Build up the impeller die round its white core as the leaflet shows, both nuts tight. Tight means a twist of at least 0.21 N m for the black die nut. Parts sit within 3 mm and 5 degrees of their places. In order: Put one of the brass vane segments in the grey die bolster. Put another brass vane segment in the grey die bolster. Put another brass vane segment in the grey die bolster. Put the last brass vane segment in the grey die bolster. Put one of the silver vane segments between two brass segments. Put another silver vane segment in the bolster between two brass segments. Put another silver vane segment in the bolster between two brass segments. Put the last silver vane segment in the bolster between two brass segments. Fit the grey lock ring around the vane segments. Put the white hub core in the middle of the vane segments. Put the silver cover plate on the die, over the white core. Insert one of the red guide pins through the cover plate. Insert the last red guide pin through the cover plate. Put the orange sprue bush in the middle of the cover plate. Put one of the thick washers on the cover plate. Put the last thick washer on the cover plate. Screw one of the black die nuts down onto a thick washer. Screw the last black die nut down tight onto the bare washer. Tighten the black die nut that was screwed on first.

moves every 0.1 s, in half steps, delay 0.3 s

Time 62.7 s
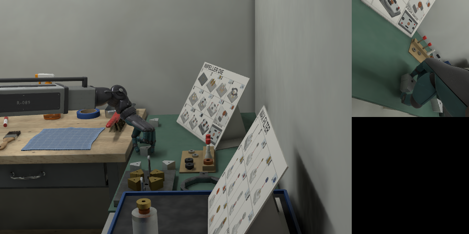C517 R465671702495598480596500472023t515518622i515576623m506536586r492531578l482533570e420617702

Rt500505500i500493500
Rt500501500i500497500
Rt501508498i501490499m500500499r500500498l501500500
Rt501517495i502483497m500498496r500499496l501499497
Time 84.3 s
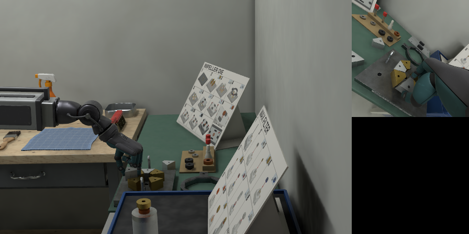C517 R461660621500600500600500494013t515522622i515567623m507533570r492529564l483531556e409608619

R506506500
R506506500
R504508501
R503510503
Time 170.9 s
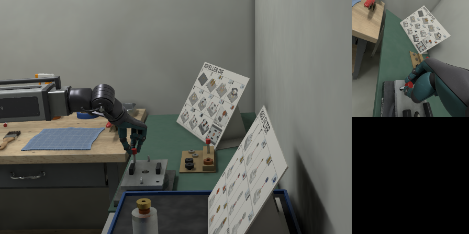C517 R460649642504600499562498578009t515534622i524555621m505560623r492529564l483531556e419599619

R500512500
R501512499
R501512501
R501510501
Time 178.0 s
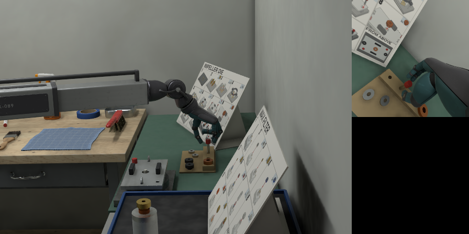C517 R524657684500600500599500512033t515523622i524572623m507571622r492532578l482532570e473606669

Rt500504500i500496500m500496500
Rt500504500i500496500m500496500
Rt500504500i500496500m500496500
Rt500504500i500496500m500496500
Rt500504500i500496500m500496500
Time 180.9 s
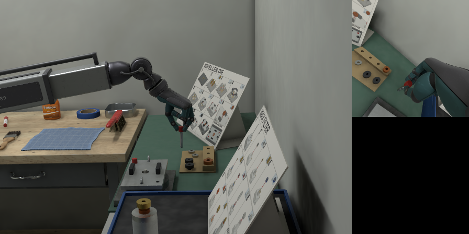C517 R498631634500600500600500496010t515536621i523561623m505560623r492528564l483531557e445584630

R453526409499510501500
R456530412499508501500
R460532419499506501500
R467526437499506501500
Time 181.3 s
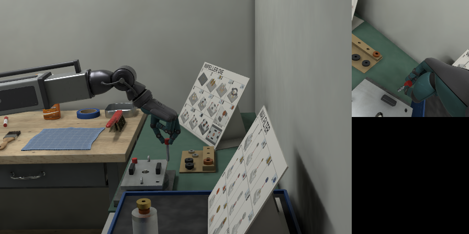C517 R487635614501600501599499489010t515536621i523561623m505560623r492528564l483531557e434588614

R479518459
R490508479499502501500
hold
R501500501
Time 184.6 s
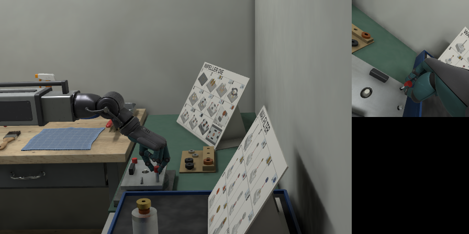C517 R481649601503600502599497485010t514535622i523560622m506560622r492528564l483531556e428600604

R501510501
R501510501
R501510501
R501510501
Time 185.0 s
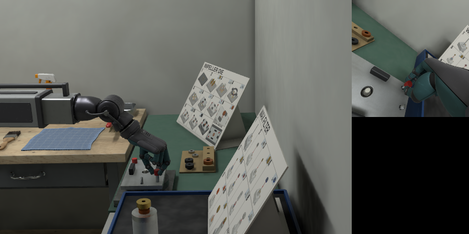C517 R481652601503600502599497485010t514535622i523560622m506560622r492528564l483531556e428602604

R501510501
R501512501
R501512501
R501510501
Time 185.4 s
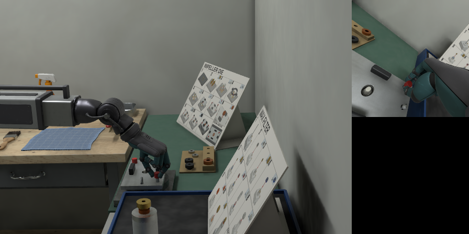C517 R481654601503600502599497485010t514535622i523560622m506560622r492528564l483531556e428604604

R501510501
R501510501
R501510501
R501508501
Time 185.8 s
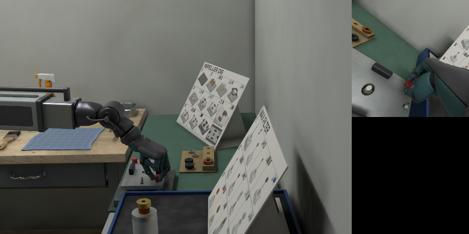C517 R481656601503600502599497485010t514535622i523560622m506560622r492528564l483531556e428606604

R501500501
hold
hold
hold
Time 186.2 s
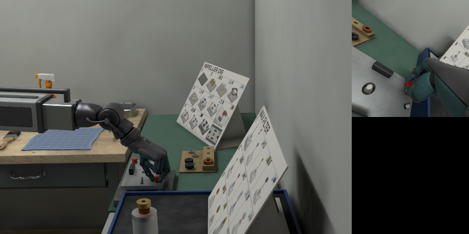C517 R481657601503600502599498485010t515535622i523560622m506560622r492528564l483531556e428606604

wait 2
Rt500506498i500497499m500496498r500500499
Rt500501500i500501500m500501500r500500499
Rt500499500r499500500
Rr499500500
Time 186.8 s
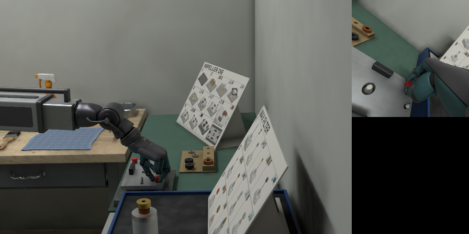C517 R481657601503600502599497485010t515535622i523560622m506560622r492528564l483531556e428606604

Rt500499500i500501500m500500499r500500499
Rt500498500m500501500r500500499
Rt500494500i500506500m500505500r500500501l500500501
Rt500489500i500509500m500510500r500501505l499500505
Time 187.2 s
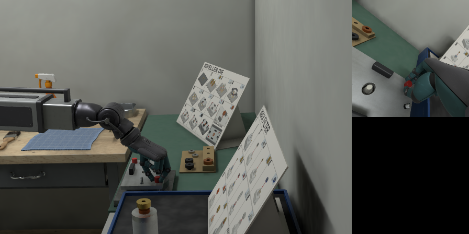C517 R481657601503600502599497485013t514534622i523562623m506562623r492528564l483531556e428606604

Rt501485500i500510500m500511500r500501505l500499507
Rt501482499i500510500m501511500r499503507l500501507
Rt502483499i500508500m501508500r499502507l500501504
Rt501487499r499501507l500501503
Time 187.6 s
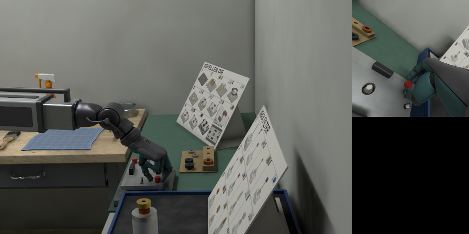C517 R481657601503600502599497485031t514525622i523571623m506571623r492529569l482530561e428606604

R503490500t500500501l500501502
R503474503t499506501l500501506
R510466513t499507501
R521468530
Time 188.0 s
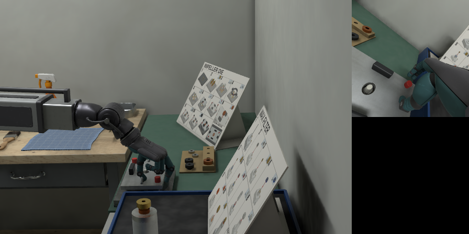C517 R481657601503600502599497485056t516508621i523578623m507579623r491531576l482531565e428606604

R537474550t500502500
R550480569499500501500
R555484580
R558488583
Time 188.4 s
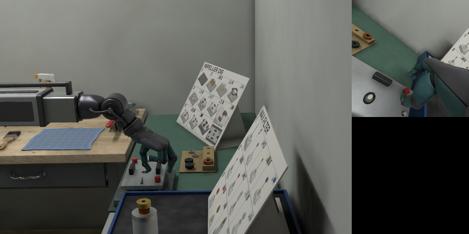C517 R486649607503600502599497485049t515515622i523579623m507579623r491531578l482532570e432600609

R558494583500500500500
R558498583
R557504581500500500500
R555514580499500501500
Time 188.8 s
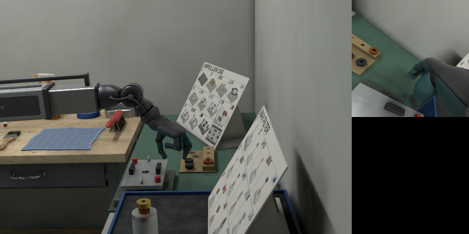C517 R498646624502600501599498485048t515516622i523579623m507579623r491531578l482532570e445597624

R557524579
R555532577
R551538573500500500500
R547542569
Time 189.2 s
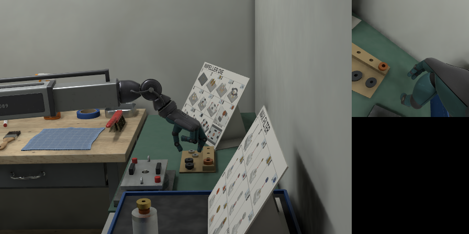C517 R510649642501600500599499485048t515516622i523579623m507579623r491531578l482532570e458599639

R540538556
R529530541
R517520526
R507508510500500500500
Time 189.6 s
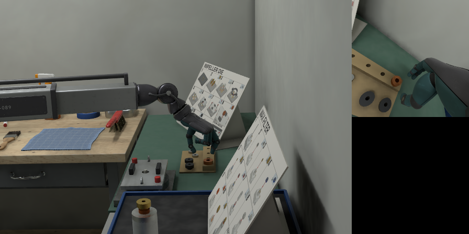C517 R520658656500600500599500484048t515516622i523579623m507579623r491531578l482532570e468606652

hold
hold
hold
hold
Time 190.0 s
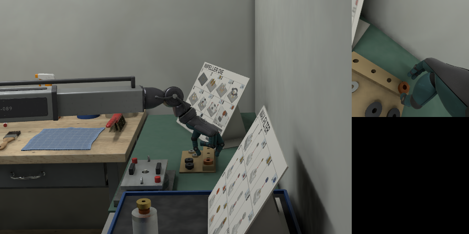C517 R522660660500600500599500485048t515516622i523579623m507579623r491531578l482532570e471609655

R500498497
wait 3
R500516500
R499530499500498500500
R501534499
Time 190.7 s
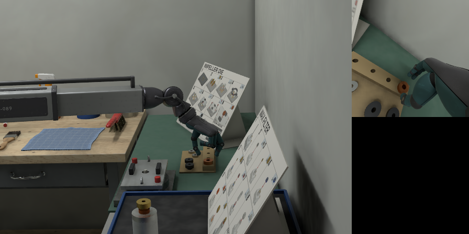C517 R522660659500600500599500485048t515516622i523579623m507579623r491531578l482532570e470609655

R500530500
R500516500
R500504500
hold
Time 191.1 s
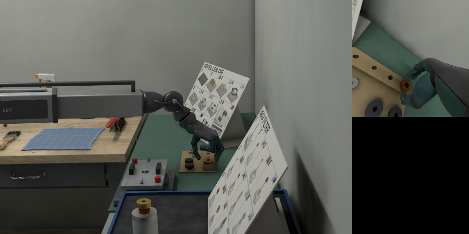C517 R522666659500600500599500485048t515516622i523579623m507579623r491531578l482532570e470614654

hold
Rt500502500i500497500m500497500
Rt500503500i500495500m500495500
Rt500503500
Rt500503500i500495500m500495500
Ri500495500m500495500
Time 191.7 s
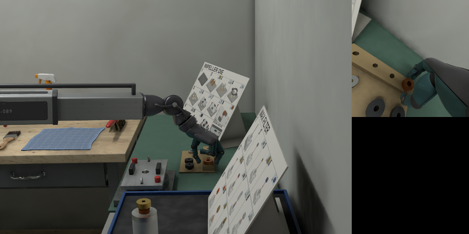C517 R522667659500600500599500485045t515517622i523577623m507578623r491531578l482532570e470615654

Rt500504500i500495500m500496500
Rt500504500i500495500m500496500
Rt500505500i500495500m500495500
Rt500505500i501500500m500498500
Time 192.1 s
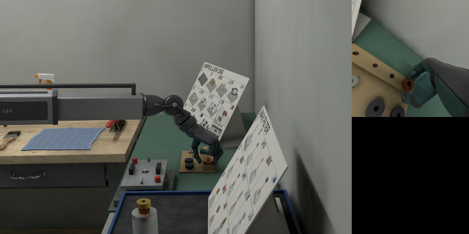C517 R522667659500600500599500485037t515520622i523571623m507572623r491531578l482532570e470615654

Rt500505500m500501500
Rt500506498i499494499m500496499
Rt501512496i499489498m499492497r500499496l501500497
Rt501517494i498486497m499488496l501499496
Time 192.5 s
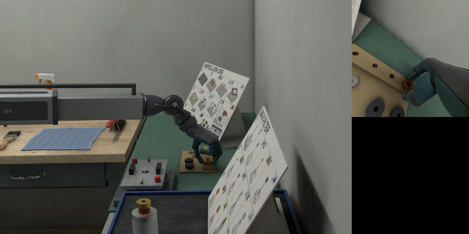C517 R522667659500600500599500485030t516524622i524569623m507569623r491531578l482532570e470615654

Ri498488498r500499496
R500490500r500499496l501499496
R499474499t503516495r500499496l501500496
R492458494500504500500m500491497r500499496l501500496
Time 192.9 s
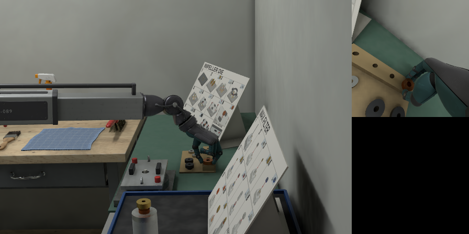C517 R522667659500600500599500486027t515526622i524567623m506569623r491530576l483531566e470615654

R482452487500512500500t503517495r500499496l501500496
R466448477500520500500r500499496l501500496
R451442464500528500500r500499496
R437444455500534503500r500500496l500500498
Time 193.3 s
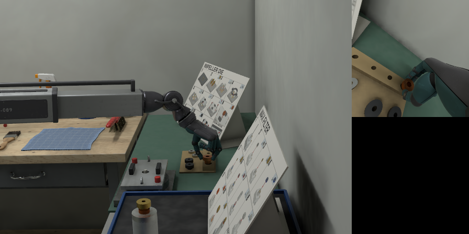C517 R521661658500600500599500483027t515526622i523567623m506567623r491529571l483531561e468608654

R431452449500540503500
R427464448499542501500r500500497
R424474445499544501500
R422486442499546501500
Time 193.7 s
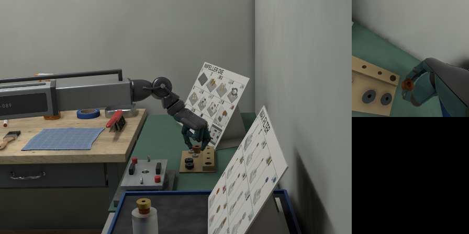C517 R509649650500600501592500462027t516525622i523567623m506567623r492528567l484531557e457598651

R422494442499546501500t501518494r500501497
R422498442499546501500
R420500441500546503500
R423506444500546503500
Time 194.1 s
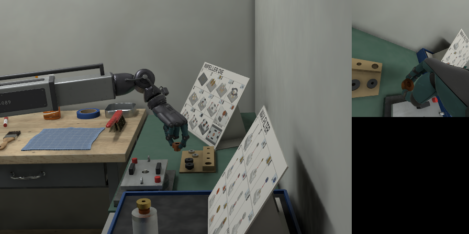C517 R493644638501600500574500433027t516525622i523567623m506567623r492528566l483531557e444595647

R430518448499542501500
R447528460499532501500
R469534477500520503500
R487528490
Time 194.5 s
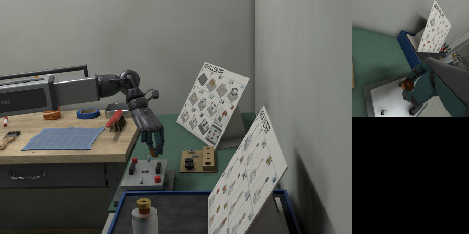C517 R475645625501600501548500412027t515526622i523567623m506567623r492529565l483531556e434596642

R497512497499502501500
R501502501
hold
hold
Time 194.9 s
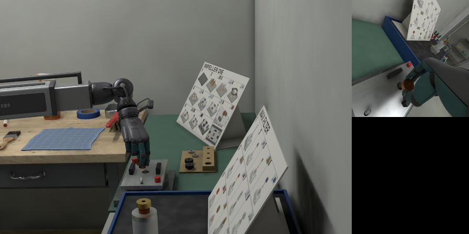C517 R469651620500600501537501407027t515526622i523567623m506567623r492529565l483531556e432600640

Rt503517494
hold
R501502501
hold
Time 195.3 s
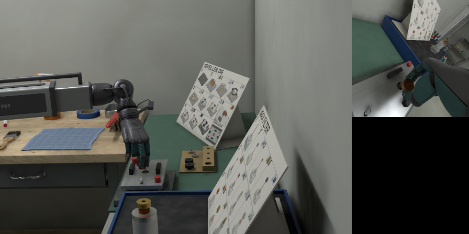C517 R469651620500600500536500407027t515525622i523567623m506567623r492529565l483531556e432601641

hold
hold
R503500500503500500500
R507500499506500500500
R510502499507500499500
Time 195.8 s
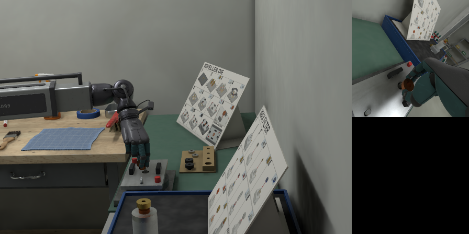C517 R469651621500600500536500407027t516525621i523567623m506567623r492529565l483531556e432601641

R510502499507500499500
R508502500506500500500
R507504499507500502500
R503504497508500503500
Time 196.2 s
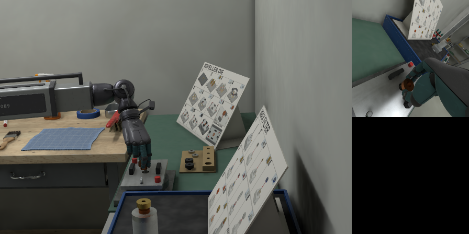C517 R471652620501600504536504407027t516525621i523567623m506567623r492529565l483531556e433601639

R501504499508500503500
R501506499507500502500
R501506501
R501506501
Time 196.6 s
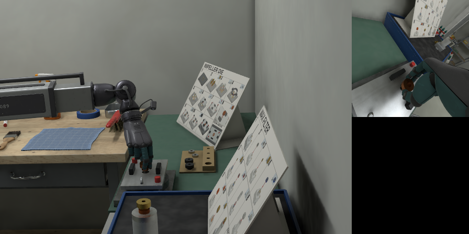C517 R471653620499599511536510407027t516525621i523567623m506567623r492529565l483531556e434600636

R501506501
hold
R501502499
R503502497
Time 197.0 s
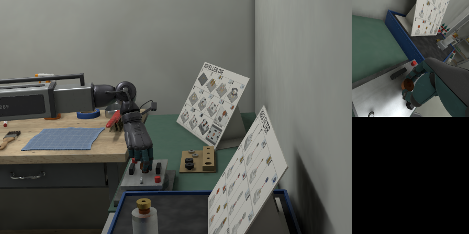C517 R471654620499599512536512408027t516525621i523567623m506567623r492529565l483531556e434601635

hold
R501500499
R501500496t501517495i499489497m500492497
R501500499497500500500
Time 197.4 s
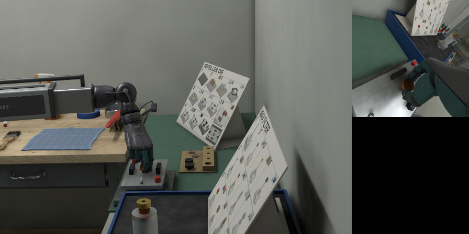C517 R472655620499599512536512408027t516525621i523567623m506567623r492529565l483531556e435601635

R500502503489500497500
R500502506483500494500
R498502507483500494500
R498504507486500494500
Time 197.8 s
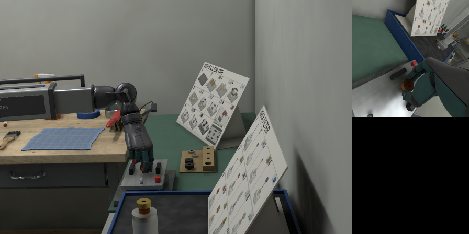C517 R472655620500600509536508407027t515524622i524566623m506566622r492529565l483531556e434602636

R500504506490500496500
R500504503
R500506503
R501508501t503519495i498490498m500493498
